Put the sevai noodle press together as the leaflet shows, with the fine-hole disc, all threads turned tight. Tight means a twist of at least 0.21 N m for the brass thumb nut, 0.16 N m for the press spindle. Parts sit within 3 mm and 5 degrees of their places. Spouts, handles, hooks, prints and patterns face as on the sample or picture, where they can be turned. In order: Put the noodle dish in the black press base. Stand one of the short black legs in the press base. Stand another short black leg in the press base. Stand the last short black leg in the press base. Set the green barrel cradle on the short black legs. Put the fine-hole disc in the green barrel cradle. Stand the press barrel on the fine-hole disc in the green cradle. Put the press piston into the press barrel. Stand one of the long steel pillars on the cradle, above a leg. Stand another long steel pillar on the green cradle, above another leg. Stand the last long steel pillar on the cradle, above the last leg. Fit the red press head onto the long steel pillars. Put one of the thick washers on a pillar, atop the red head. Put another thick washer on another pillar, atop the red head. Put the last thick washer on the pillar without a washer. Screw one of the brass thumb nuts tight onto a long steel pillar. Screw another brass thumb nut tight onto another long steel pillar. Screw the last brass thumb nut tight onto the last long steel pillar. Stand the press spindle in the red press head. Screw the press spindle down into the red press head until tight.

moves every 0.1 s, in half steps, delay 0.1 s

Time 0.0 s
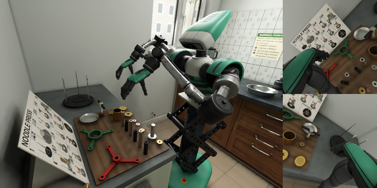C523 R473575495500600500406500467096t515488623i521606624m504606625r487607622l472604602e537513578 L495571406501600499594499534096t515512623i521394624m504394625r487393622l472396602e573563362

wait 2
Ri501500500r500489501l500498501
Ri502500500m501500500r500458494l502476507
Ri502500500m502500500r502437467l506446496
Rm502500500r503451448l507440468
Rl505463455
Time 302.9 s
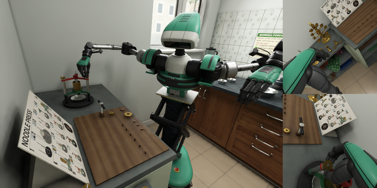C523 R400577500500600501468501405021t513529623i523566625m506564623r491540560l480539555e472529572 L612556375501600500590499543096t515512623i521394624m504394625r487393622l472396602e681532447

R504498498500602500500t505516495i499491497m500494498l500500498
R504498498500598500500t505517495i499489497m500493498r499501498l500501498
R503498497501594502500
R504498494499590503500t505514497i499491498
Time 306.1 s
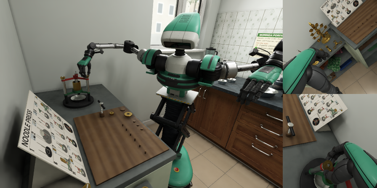C523 R400577500500600501456501410022t514528624i524566625m506564624r490542557l478541551e472528573 L612556375501600500590499543096t515512623i521394624m504394625r487393622l472396602e681532447

R504500498498598501500r500501499l500501499
R503500497501594502500t505513497i499493498m500496499
R503500497501586502500t504510498i499494499
R503500497501554502500t501503500i500498500m500499500l500499500e508446457
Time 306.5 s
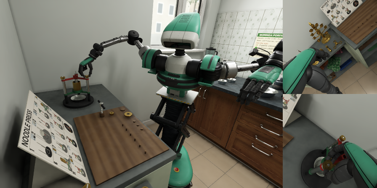C523 R400576500500600500410500456022t514529624i524566625m506565624r490543556l478542551e481509569 L612555375501600500590499543096t515512623i521394624m504394625r487393622l472396602e681532447

R501500497500516500500t499499500i500501500m500501500r500499501l500499501e497498497
R501502497500468500500t500498500m500501500e491550539
R500502500500432500500t500498500i500502500m500502500
R502500499500412500500t500498500i500502500
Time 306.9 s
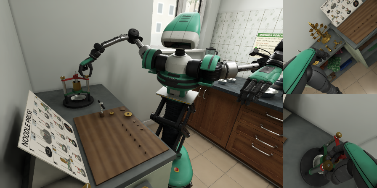C523 R400577500500600500413500451026t514526624i524568625m506567625r490542557l478541551e480511570 L612556375501600500590499543096t515512623i521394624m504394625r487393622l472396602e681532447

R500498500500406500500
R499500498501402502500i500500499
R498500501501396502500i500499500m500501500
R498500501501390502500t501499500i500501500m500502500r500499504l501498502
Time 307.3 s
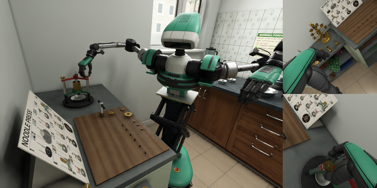C523 R400577500500600501462501408028t513525624i524569625m506568625r490542557l478541551e473529573 L612556375501600500590499543096t515512623i521394624m504394625r487393622l472396602e681532447

R498500501500388500500l501498503
R497500499500390500500t501504500i500497500m500496500r500499508l501499508
R498500501501390502500m500496500
R498502501501410502500t501500500
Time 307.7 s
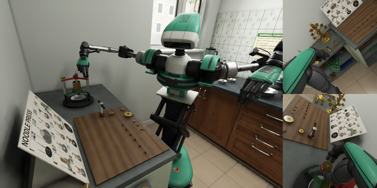C523 R400577499500600500536500407025t515526624i524567625m506566625r490540565l479539559e459542561 L612556375501600500590499543096t515512623i521394624m504394625r487393622l472396602e681532447

R500502500502452499500t501502499i500501500m500501500l500500501
R501502502504506498500t500510498i499498499m500498499r500500499l500500499
R502500504503556501500t501519495i499494498m500494497r500500497l501500497
R502500504503590501500t501522494i499491498m500492497
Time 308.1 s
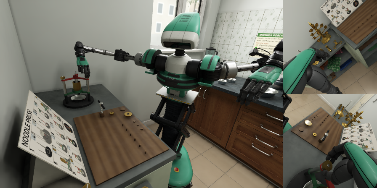C523 R400577499500600500548500412024t515527624i523566625m506565624r490540565l478539559e455546556 L611556375501600500590499543096t515512623i521394624m504394625r487393622l472396602e681532447

R503498501500606500500t503517495i499493498m500494498r500500497l501500497
R502498499500610500500t504517495i499491498m500493498r500500497
R502500499500612500500t505519494i498490497m500491497l500500498
R502500499498610501500r500500497l500500498
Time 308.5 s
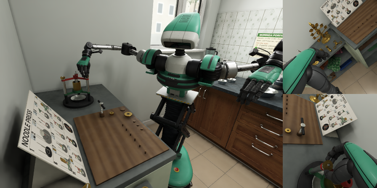C523 R400577500500600501470501405021t513529624i524566625m506564624r490540561l479539555e471530572 L612555375501600500590499543096t515512623i521394624m504394625r487393622l472396602e681532447

R504498498499604503500t506518495i498491498m500493498l500501498
R504498498499598503500
R503498497500594500500t505516496i499492498r500501498l500501498
R502498495500590500500t504513496i499493498m500494498e520402441
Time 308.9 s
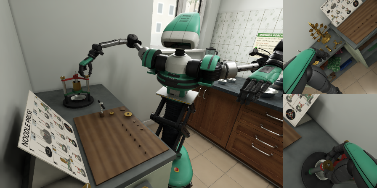C523 R400576500500600500416500445022t514529624i524567625m506565625r490540558l479540553e481511570 L612555375501600500590499543096t515512623i521394624m504394625r487393622l472396602e681532447

R502500495501564502500t502506499i499496499m500497499r500500499
Rt499500500i499500500m500501500r500499501l500500501
R501500497500480500500t500499500i500501500
R502500499500440500500t501499500i500502500m500501500
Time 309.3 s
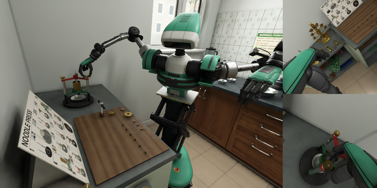C523 R400576500499600501406500466025t513528624i523568625m506566625r490540558l478541553e482504565 L612556375501600500590499543096t515512623i521394624m504394625r487393622l472396602e681532447

R500500500500416500500t501498500i500502500m500502500
R500500500501408502500t501498500i500503500m500502500
R498500501501404502500i500501500
R497500499500398500500
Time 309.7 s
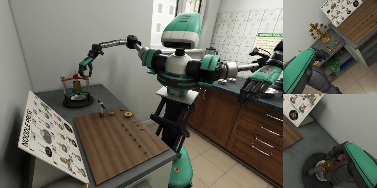C523 R400577500500600500441500419029t514525624i523570625m506569625r490540559l478541553e477523574 L612556375501600500590499543096t515512623i521394624m504394625r487393622l472396602e681532447

R497500499500392500500t500499500r500500502l500500501
R498500501501388502500t500498500m500501500l500500503
R498500501501388502500t501503500i500498500m500497500r500501507l501498506
R498500501501390502500t501505500i500496500m500496500
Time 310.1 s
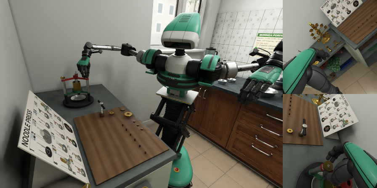C523 R400577500499600500512500401030t514525624i523569625m506569625r490540562l478540556e464538566 L612556375501600500590499543096t515512623i521394624m504394625r487393622l472396602e681532447

R500500500502400499500i500496500m500496500
R500502500502438499500t500501500i500501500m500501500l500500501
R500502500502488499500t500507498i500499499m500499499r500500499l500500499
R499500503503544501500t500515496i500496499m500495498r500500497l500500498
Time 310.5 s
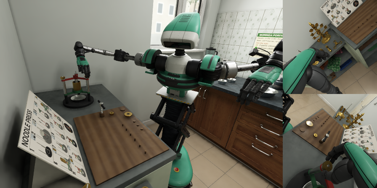C523 R400577499501600499555499417026t516526625i523567625m506567625r490541566l479539559e455546555 L611556375501600500590499543096t515512623i521394624m504394625r487393622l472396602e681532447

R502500504503582501500t500520494i499492498m500492497l501500497
R503498503503604501500t501518495m500494498r500500497
R503498501500610500500t503518495i499492498m500494498r500500497l501501497
R502498499500612500500t505517495
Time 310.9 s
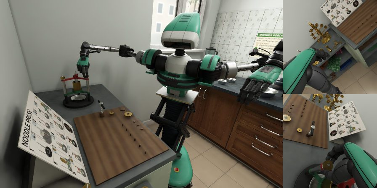C523 R400577500500600501494501400022t513529624i524566625m506565624r491540562l479539556e467534569 L612555375501600500590499543096t515512623i521394624m504394625r487393622l472396602e681532447

R502498499498610501500t506516495i499493498r499500497l500500498
R504498498499604503500t506514496i498494498m500495498l500500498
R504498498499598503500t505513497m500496499r500501497l500500498
R503498497500596500500t504512497l500501498
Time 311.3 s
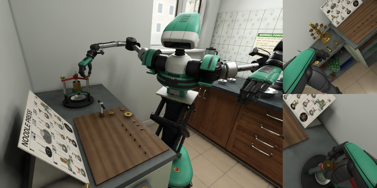C523 R400577500500600500430500429022t515529624i523567625m506565624r490541559l479540553e479517573 L612555375501600500590499543096t515512623i521394624m504394625r487393622l472396602e681532447

R503498497500594500500t504512497r500501498
R502498495501574502500t502507498i500496499m500497499
R502498495501538502500t500501500i500499500m500499500r500499501l500499501e505460465
R501498497501496502500t500499500i500501500m500501500e496520515
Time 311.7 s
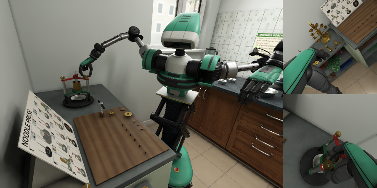C523 R400576500499600501405499470023t514528624i524567625m506566625r490541557l479540552e482501562 L612556375501600500590499543096t515512623i521394624m504394625r487393622l472396602e681532447

R500498500500452500500t501499500i500502500m500501500e488566553
R500500500500422500500t501498500i500502500m500502500
R499500498500408500500i500502500
R499502498500404500500i500501500
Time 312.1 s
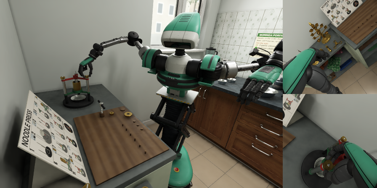C523 R400577500500600500426500433028t515526624i524570625m506568625r490540558l478539553e479517573 L612555375501600500590499543096t515512623i521394624m504394625r487393622l472396602e682532447

R499500498501398502500i500499500
R498500501501394502500i500498500
R498500501501390502500
R498500501500390500500t500501500i500500501m500499500r500500507l501500506
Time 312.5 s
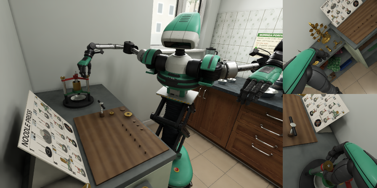C523 R400577500500600500487500401028t515525624i523568625m506568625r490540558l478539553e468534571 L612556375501600500590499543096t515512623i521394624m504394625r487393622l472396602e682532447

R498500501500390500500t500504500i500497500m500496500r500500508l500500507
R498500501502392499500t500501500i500496500l500500505
R498502501503426501500t500506499i500498500m500499500r500500501l500500501
R500502500t501512497i499497499m500498499r500500497l501500498
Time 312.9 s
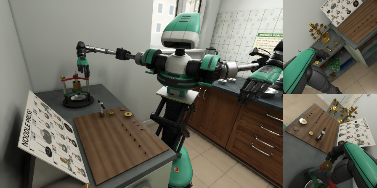C523 R400577499500600499550499413025t515526625i524566625m506565625r490540566l478539559e457543559 L612556375501600500590499543096t515512623i521394624m504394625r487393622l472396602e681532447

Rt501518495i499494498m500495498
Rt500515496r500500497l501500497
Rt501516496i499492498m500494498r500500497
Rl500500498
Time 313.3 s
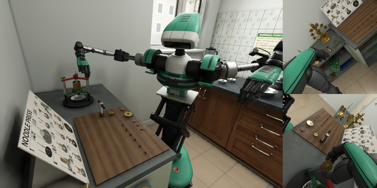C523 R400577499500600500555500416023t515528624i523566625m506565625r491540562l479539556e455546555 L612555375501600500590499543096t515512623i521394624m504394625r487393622l472396602e681532447

Rt501515496i499493498r500500497l500500498
R501500502502516499500t501514496i500494498m500495498l500501498
R501500502500552500500t501513497m500496499r499500497l500501498
R501500502500586500500t501509498i500497499m500498499r499501498l500501498
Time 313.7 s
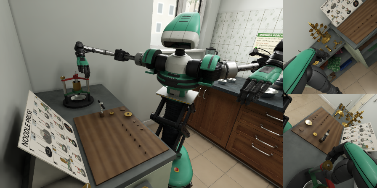C523 R400577499500600501542501409022t515528624i524565625m506564624r490540559l479540554e457543559 L611556375501600500590499543096t515512623i521394624m504394625r487393622l472396602e681532447

R503500501500604500500l500501498
R503500501500610500500i499495499m500497499r500501499
R502500499500610500500t503511498m500496499r500501499l500501499
R502500499498608501500t504512497i498494499r500501499l500501499
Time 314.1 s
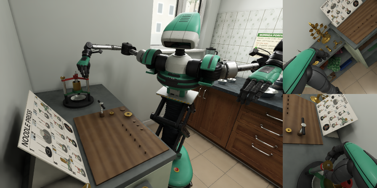C523 R400577500500600501471501404022t513528624i524566625m506565625r490541557l478541552e471529572 L612556375501600500590499543096t515512623i521394624m504394625r487393622l472396602e681532447

R502500499498604501500t504511497r500501499
R504500498498598501500r500502499
R504500498500594500500t504509498
R503500497501592502500t504508498i499494498
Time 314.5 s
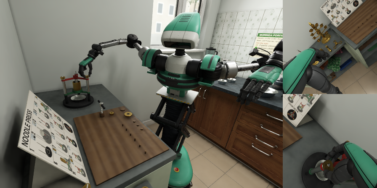C523 R400577500500600500417500444022t514529624i523567625m506565625r490543556l478542551e480511570 L612556375501600500590499543096t515512623i521394624m504394625r487393622l472396602e681532447

R503500497501568502500t502504499i500497499m500498499
Rt499500500i500500501m501500500r500499500e502474475
R499500498500486500500t500499500i500501500m500501500e491534525
R500500500500446500500t500498500i500502500m500501500
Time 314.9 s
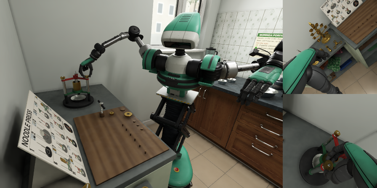C523 R400576500499600500405499470024t513528624i524567626m506566625r490543556l478542551e482501563 L612556375501600500590499543096t515512623i521394624m504394625r487393622l472396602e681532447

R500500500500418500500t501498500i500502500m500502500
R500500500500406500500t500497500i500503500m500502500
R497500499500402500500t500498500i500501500
R497500499501398502500t500498500m500501500r500499502l500499501
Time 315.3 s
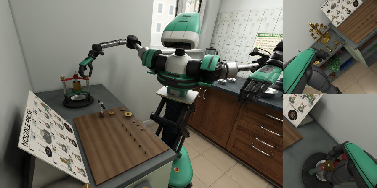C523 R400577500500600500440500420030t514525624i524570626m506569625r490542556l478542551e477523574 L612556375501600500590499543096t515512623i521394624m504394625r487393622l472396602e681532447

R498500501501394502500t501499500m500501500r500498506l501497503
R498500501501390502500t501499500r500500505l500499504
R498500501500390500500t501503500i500497500m500497500r500499508l501499507
R498500501501390502500t501504500i500495500m500495500
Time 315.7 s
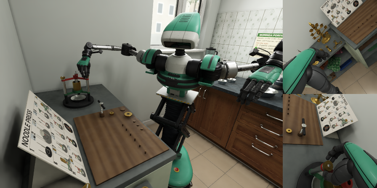C523 R400577500500600500510500401030t515524624i524569626m506569625r490541562l478540556e464538567 L612556375501600500590499543096t515512623i521394624m504394625r487393622l472396602e681532447

R498500501503398501500t500504500i500495500
R500500500502434499500t500503499i500499499m500500499
R500502500502480499500t501510497i499496498m500498498r500501498l500500499
R499500503503538501500t501517495i499493498m500494497r500500497l500500497
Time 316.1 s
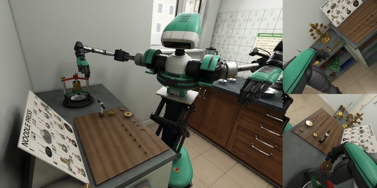C523 R400577499501600499555499416025t516526624i524566625m506566625r490540566l479539559e455546555 L611556375501600500590499543096t515512623i521394624m504394625r487393622l472396602e681532447

R501500502503580501500t501520494i499491498m500492497
R503500501502602499500t501521493i498490497m500492497r500500497l501501497
R503500501500608500500t502521493i498489496m500491497r500500497
R502500499500612500500t504521494i498489497r500500497l501501498
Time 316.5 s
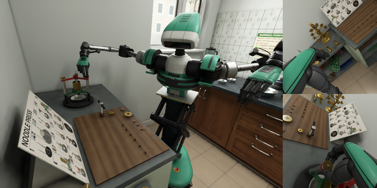C523 R400577500500600501496501400021t513528623i524565625m506564624r490540562l479540555e466534569 L612555375501600500590499543096t515512623i521394624m504394625r487393622l472396602e681532447

R502500499500612500500t505520494i499490497m500492497r500500497l500500498
R502500499500606500500t505519495i499491498m500493498l500500498
R502500499499598503500t505516496i498492498m500494498r500501497l500500498
R502500499501594502500t505514496i498493498m500495498
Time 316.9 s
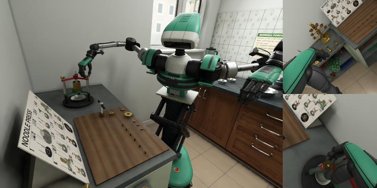C523 R400577500500600500431500428021t514529624i524565625m506565624r491540559l479540553e478518573 L612556375501600500590499543096t515512623i521394624m504394625r487393622l472396602e681532447

R503500497501594502500t504512497i498494499m500495499l500501499
R503500497501578502500t502507498i499496499m500497499
R503500497501544502500t500501500i500499500m500499500r500500501l500500501e505460467
R501500497500500500500t500499500i501500500m500500499l500499501e495518513
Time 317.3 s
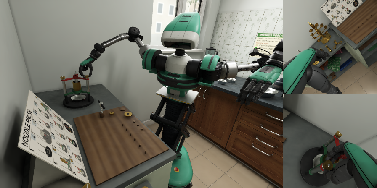C523 R400576500499600501405499470023t514528624i524566625m506566625r491541557l479541552e482502563 L612556375501600500590499543096t515512623i521394624m504394625r487393622l472396602e681532447

R500500500500456500500t500498500i500501500m500501500e488564549
R500500500500424500500t500498500i500502500m500501500
R500500500500408500500t500497500i500503500m500502500
R498500501500404500500
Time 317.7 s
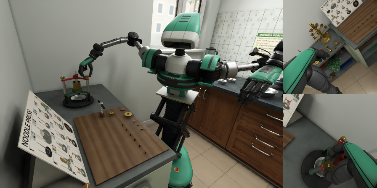C523 R400577500500600500425500434028t514526624i524568625m506568625r491541558l479540553e479517573 L612555375501600500590499543096t515512623i521394624m504394625r487393622l472396602e681532447

R498500501501400502500t500498500r500500501
R497500499501394502500r500500503l501499502
R497500499501390502500i499501500m501501501r499500504l501498503
R498500501500390500500t501500501i499498500r499500507l500499506
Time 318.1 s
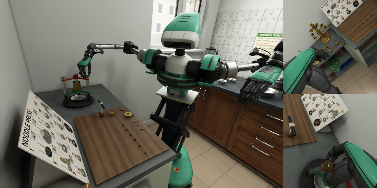C523 R400577500500600500486500401031t514524624i524570626m506569625r491541561l479539555e468534571 L612556375501600500590499543096t515512623i521394624m504394625r487393622l472396602e681532447

R500500500500390500500t501504501i499494500m501496501
R500502500503392501500m500495500r500500503
R498502501503422501500t500506500i500494500m500494500
Rt500508498i500497499m500497499
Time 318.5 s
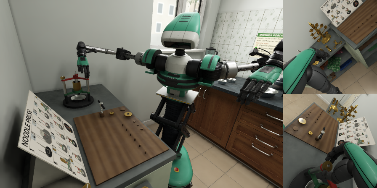C523 R400577499500600500552500415025t516525625i524565626m507565626r490541566l478539559e455545556 L612556375501600500590499543096t515512623i521394624m504394625r487393622l472396602e681532447

Rt500519494i499493497m499494497r500500497l500501498
R501500502503506501500t500525491i498489496m499491495l501500497
R501500502500530500500t500522493r500500497l501501497
R500498500500560500500t500522493i499488497m500490496r500500497l501501498
